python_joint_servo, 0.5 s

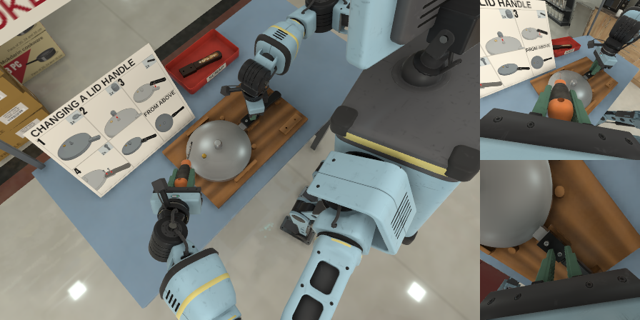R joints 91 7 -89 94 -105 91 42, 401 45 51, 0 0 -100, 72 -70 0, 20. L joints 70 101 -64 118 -35 40 -68, 405 372 207, 47 -70 -53, -83 -56 1, 33. Torso joints 478. Base. Camera 147 487 952, 20 -29 -94, -83 -56 0
right.servo_j([1.592, 0.116, -1.548, 1.645, -1.836, 1.581, 0.727])
right.gripper.move(0.020)
left.servo_j([1.218, 1.762, -1.123, 2.055, -0.610, 0.702, -1.195])
left.gripper.move(0.033)
torso.move(0.478)
base.move(0.000, 0.000, 0.000)

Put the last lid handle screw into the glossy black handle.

right.servo_j([1.601, 0.143, -1.525, 1.672, -1.812, 1.579, 0.691])
left.servo_j([1.207, 1.736, -1.090, 2.052, -0.628, 0.726, -1.112])
left.gripper.move(0.000)
